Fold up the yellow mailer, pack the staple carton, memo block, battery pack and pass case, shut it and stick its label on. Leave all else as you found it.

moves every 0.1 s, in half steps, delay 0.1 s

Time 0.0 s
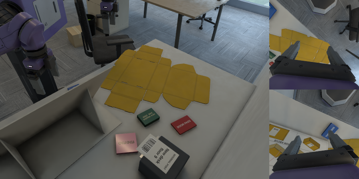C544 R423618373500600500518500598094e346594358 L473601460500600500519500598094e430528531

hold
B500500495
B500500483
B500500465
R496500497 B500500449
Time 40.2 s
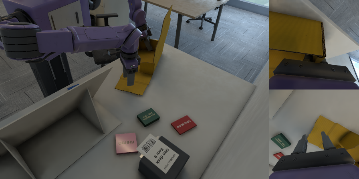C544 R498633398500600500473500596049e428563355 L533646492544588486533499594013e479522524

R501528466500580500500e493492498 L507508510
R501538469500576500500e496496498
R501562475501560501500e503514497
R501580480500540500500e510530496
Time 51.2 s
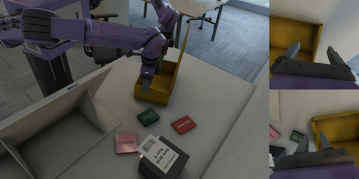C544 R516627385501600500524500597040e437557366 L540627437502600501533498594094e503547509

R335484530500458500500e384464422 L462476456501524501500
R332494524501456501500e380478428 L483492475
R333494507500456503500e373492430
R332494486500456503500e361510432
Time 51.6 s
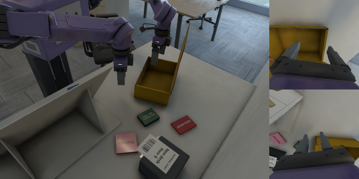C544 R488624390501600500500500600040e418550353 L534623431502600502545498589094e501546504

R335492459500456503500e347530434
R347494445500458503500e342548444
R394496456500470503500 L499500499
hold
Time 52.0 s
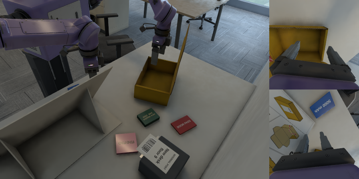C544 R461622383502600500475500597040e392554342 L534623431502600502545498589094e501546504

R485500495
hold
hold
hold
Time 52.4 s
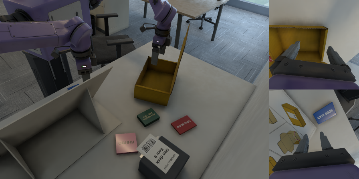C544 R457622382500600500471500596040e384557340 L534623431501600502545498589094e501546504

hold
R499500501 L497498500
R497498500 L496498501
L494496503
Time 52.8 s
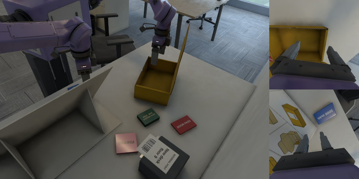C544 R457622382500600500471500596040e385557340 L534622431502600502545498589094e501545504

L496496501
R497500500
hold
hold
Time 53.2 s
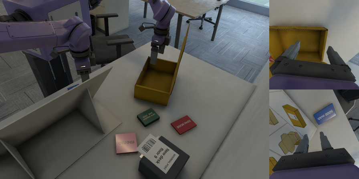C544 R456622381500600500471500596040e384557340 L533622431502600502545498589094e501545505

hold
B501500497
B503500488
B507500473
L499500496 B511500458
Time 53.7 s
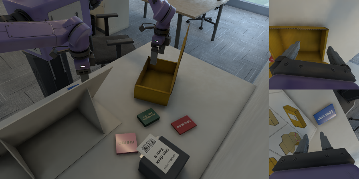C544 R455622381500600500472500596040e383557340 L533622429502600502546498589094e501545503

R499502496 B514499446
B517499436
L500500497 B519499429
L498500499 B519499426
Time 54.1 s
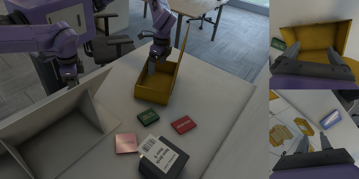C544 R446622370500600500487500599040e368557340 L530622406502600501559498581094e510545484

B519499425
B519499428
B517499434
B515499443
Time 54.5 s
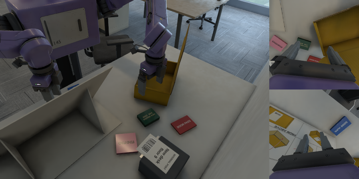C544 R430622357500600500508500600040e348557345 L520622374502600501575498567094e517545455

B512499455
B508500469
L503500503 B503500484
R503498503
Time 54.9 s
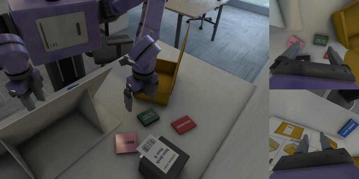C544 R419622350500600500521500598040e335557350 L510622356502600501583498556094e518545436

hold
hold
hold
L500500500
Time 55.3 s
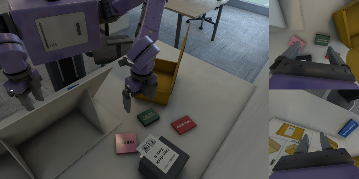C544 R418622350500600500522500597040e335557350 L509622355502600501583498555094e518545435

hold
hold
hold
hold
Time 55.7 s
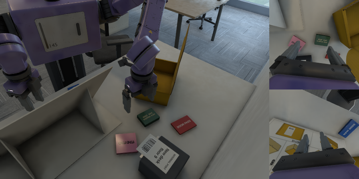C544 R418622350500600500522500597040e335557350 L509622355502600501583498555094e518545435

L537518516499500502500
L571538529499498504500
L572578531498498506500e547540523
L545604518e535548503
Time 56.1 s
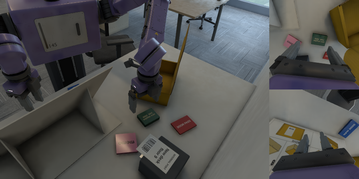C544 R418622350500600500522500597040e335557350 L516626358501600500583499556094e521546437

L517602507e521546488
L502574501
L498538499
hold
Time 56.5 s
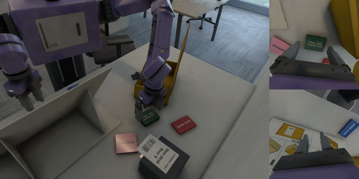C544 R418622350500600500522500597040e335557350 L520642359499600500583500556094e525554437

hold
hold
L500500500
L500502500
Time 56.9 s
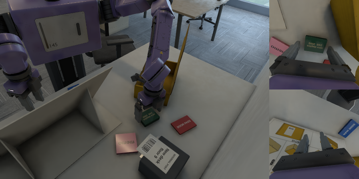C544 R418622350500600500522500597040e335557350 L520643359500600500583500556094e525554436

L503518503
L505534506
L503540505
L501532503
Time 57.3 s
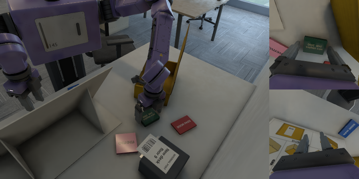C544 R418622350500600500522500597040e335557350 L520646360500600500583500556094e526555436

hold
L500506500
hold
hold
hold
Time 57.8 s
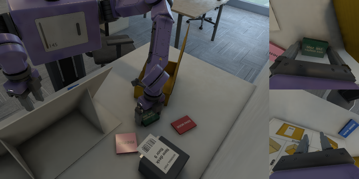C544 R418622350500600500522500597040e335557350 L520649360500600500583500556094e526557435

hold
L500500500
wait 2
L502500501500502500460
L502500501500502500460
L500500500500500500460
L500500500500500500490
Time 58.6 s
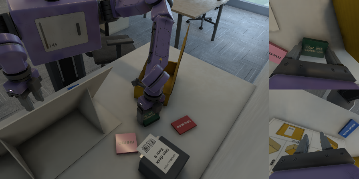C544 R418622350500600500522500597040e335557350 L521649360500600500583500555075e526557435

L500474500500500500490
L500426500500500500490e498470518
L501382504500502500500e497452535
L497362516500504500500e496444545
L498384547500516500500e507448565
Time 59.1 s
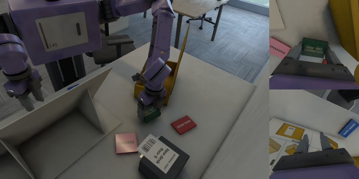C544 R418622350500600500522500597040e335557350 L521640360500600500584500555075e526553438

L495426589502534501500e525464594
L499468623502548501500e542484620
L508490643502556501500e550506635
L520498645502558501500e547524643
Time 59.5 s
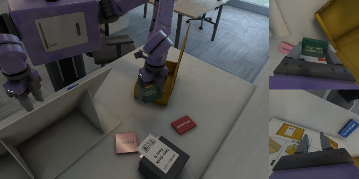C544 R418622350500600500522500597040e335557350 L520625369500600499590500544075e529546453

L533500642502560501500e542544647
L544500640502558501500e534568651
L553500638503558499500
L557500638503558499500
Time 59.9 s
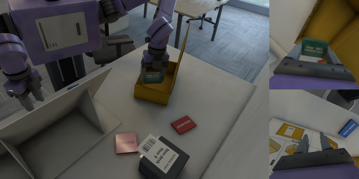C544 R418622350500600500522500597040e335557350 L525624396500600499600500507075e537552479

L556502635503558499500e500646640
L546502609503548499500e492640605
L527504567
L512504527504512499500
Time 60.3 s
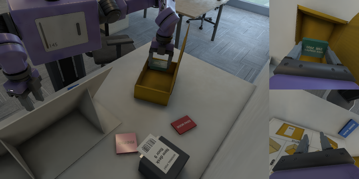C544 R418622350500600500522500597040e335557350 L535624419500600498597500474075e538575504

hold
L498500499
hold
hold
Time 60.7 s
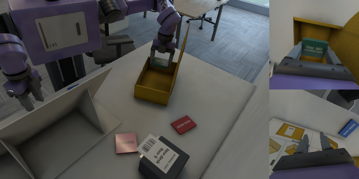C544 R418622350500600500522500597040e335557350 L536624422500600500595500469075e537579506

hold
L501498503
hold
hold
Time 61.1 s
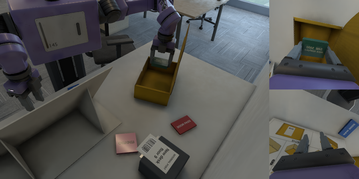C544 R418622350500600500522500597040e335557350 L536624423500600500595500469075e537579506

hold
hold
hold
L500538500
L500578500
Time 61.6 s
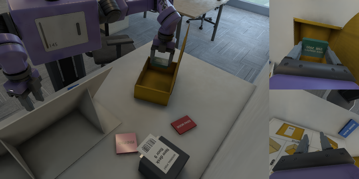C544 R418622350500600500522500597040e335557350 L536624423500600500595500469075e537580506

L499614502
L500620500
L499598502
L500564500
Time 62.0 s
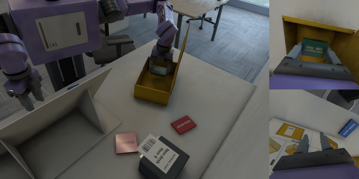C544 R418622350500600500522500597040e335557350 L537640423500600501595501469075e537582506

L500532500
hold
hold
hold
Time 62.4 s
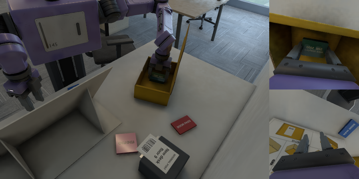C544 R418622350500600500522500597040e335557350 L537649423500600500595500469075e537583506

R500500500500500500540 L499500502500500500515
R500500500500500500540
R500500500500500500536
hold
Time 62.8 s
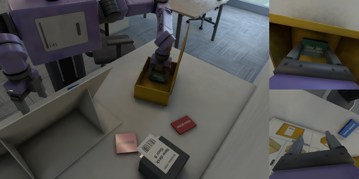C544 R418622350500600500522500597081e335557350 L537649423500600500595500469075e537583506

hold
hold
R504500508500504500500 L500492500
R522502545500518500500 L501444498
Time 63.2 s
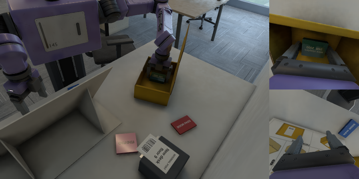C544 R418622350500600500522500597081e335557350 L537649423500600500595500469090e537583506

R544504585500536500500 L498392493
R560508617500550500500e589436498 L489366469500496500500
R567512628500556500500e606430504 L475376440500490500500
R568526624501558498500e621436509 L460418399500486500500
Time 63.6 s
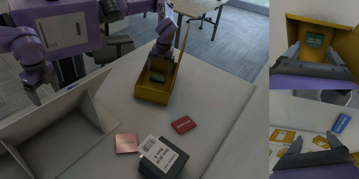C544 R426623364500600499543501591081e343550350 L536632420500600500595500470090e538580506

R566544617503558499500e634442515 L445456367500482500500
R556570608503558499500e639458518 L437488348500480500500
R547586599503554499500e638474522 L434498343499478502500
R530584572501540496500e610492518 L433502341497480501500
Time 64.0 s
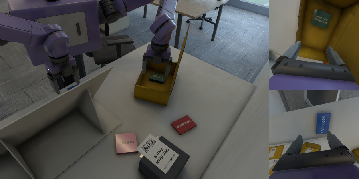C544 R435630382499600499568501574081e366539352 L528624402501600501598500479090e539557484

R515566545501526496500 L433500341497480501500
R504540520 L432500342496480501500
R500518508 L433500340496478501500e437498348
L432500342496478501500e429514354
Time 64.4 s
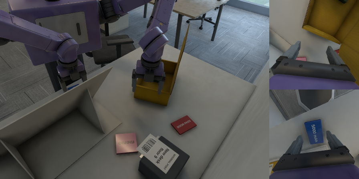C544 R439642392500600499581501559081e382538355 L516624372500600501600500493090e531547454

L434502343497478501500e417530357
L434502343498480499500e403544361
L437510348496480499500
L447546374496484499500
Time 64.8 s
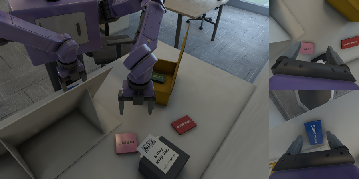C544 R439643392500600500581500559081e383538355 L505624345500600502600500506090e517551428

L462588413496488499500
L481604452
L494592479
L500558494
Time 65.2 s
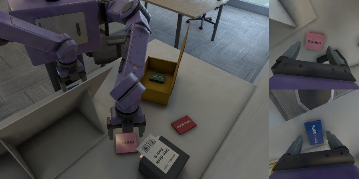C544 R439643392500600500581500559081e382538355 L498635331500600501599500512090e503565412

hold
hold
hold
hold
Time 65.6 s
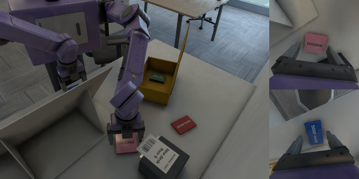C544 R439643392500600500581500559081e382538355 L498643330500600500599500512090e503568411

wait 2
R502500501 L501500498
hold
L501502498
R502500501
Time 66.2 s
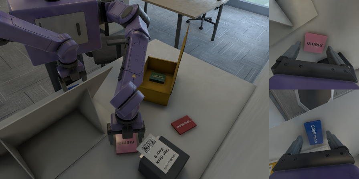C544 R439643392500600500581500559081e383538355 L498643330500600500599500512090e503568411

hold
hold
L501518503500498500504
L503534505
L503540505
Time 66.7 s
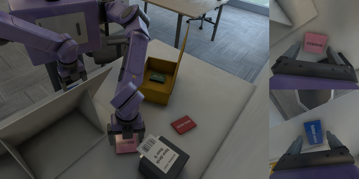C544 R440643392500600500581500559081e383538355 L498643329500600500599500513094e503569411

L503530503
L502518501e506514500
hold
hold
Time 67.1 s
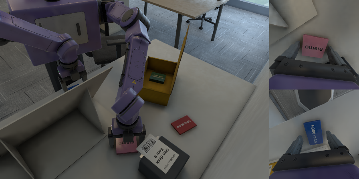C544 R440643392500600500581500559081e383538355 L499649330500600500599500513094e503571411

hold
hold
L500498500500500500460
L500498500500500500460
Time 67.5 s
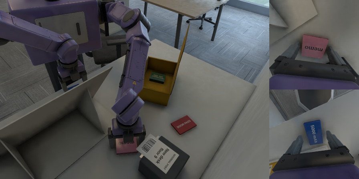C544 R440643392500600500581500559081e383538355 L499649330500600500599500513094e504572411

L500498500500500500460
L499500502500500500490
L499472502500500500490
L500422500500500500490
L504376508
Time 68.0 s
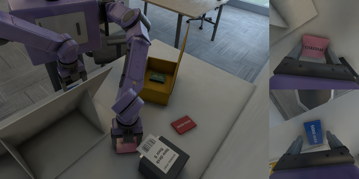C544 R440643392500600500581500559081e383538355 L499649330500600500599500513075e504571411

L509360524500504500500
L522386557502508501500e547422559
L539432596502514501500e577428587
L554472628502518501500e597440612
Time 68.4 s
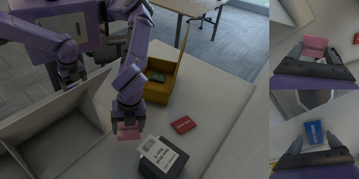C544 R440643392500600500581500559081e383538355 L500628334501600499599500511075e507558417

L559494644502520501500
L560500649502520501500
L558500648504520501500e579482636
L558500648504520501500
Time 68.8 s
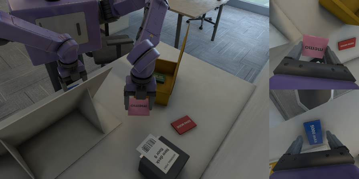C544 R440643392500600500581500559081e383538355 L510624356501600499600499500075e523549437

L558500648504522501500
L560502649502522501500
L558502648502520501500e544538654
L558502648502520501500e534556658
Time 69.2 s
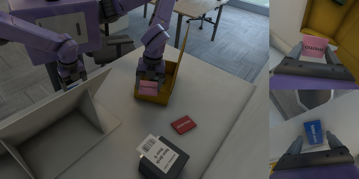C544 R440643392500600500581500559081e383538355 L519624378500600499599500490075e534549462

L558502648504520499500e524578658
L560502649504520499500
L557502646504522499500
L544502619502518501500
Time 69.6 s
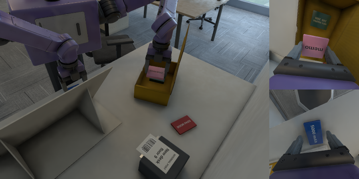C544 R440643392500600500581500559081e383538355 L531624407500600499597500477075e539561491

L526504571
hold
hold
hold
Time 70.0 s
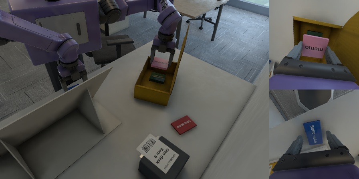C544 R440643393500600500581500559081e383538355 L537624422499600499595500469075e537579506

hold
R501518503 L501538504
R503534503 L501576503
R501540503 L499598502
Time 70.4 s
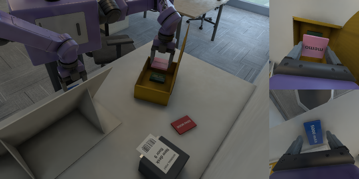C544 R440643392500600500581500559081e383538355 L537625422500600500595500469075e537579506

R502530501 L500590500
R499518502 L498568499
L497548501
L498526499
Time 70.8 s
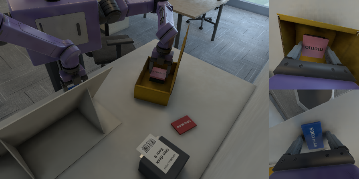C544 R440649393500600500581500559081e388540355 L537641422499600500595501469075e537582506

hold
hold
L500502500500500500500
hold
R501500498500502500460 L500502500500500500513
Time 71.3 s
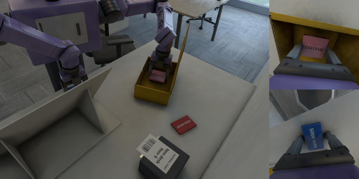C544 R440649393500600500581500559081e388540355 L537644422500600500595500469075e537582506

R501500498500502500460
R500500500500500500460
R500500500500500500490
R500492500500500500490e494502494 L500492500
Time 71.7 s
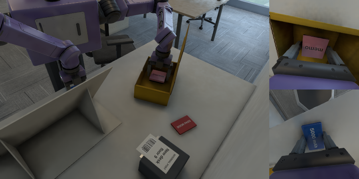C544 R440649393500600500581500559057e388540355 L537645422500600500595500469088e537582506

R500450500500506500490e466484500 L500458500
R500402500500512500500e438464510 L496420499
R500368500500518500500e419450523 L485396493500498500500
R497364501502518501500e422454528 L470394489500496500500e506460481
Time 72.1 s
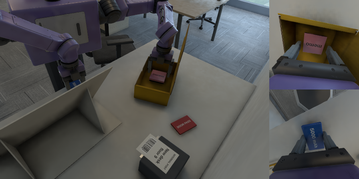C544 R440642392500600500583500556057e383538355 L537639422500600500595500469088e537582507

R497404501e447470521 L445416474502488501500e508438467
R500450500501506503500e474486511 L427442465502484501500
R500486500 L438470470502486501500
hold
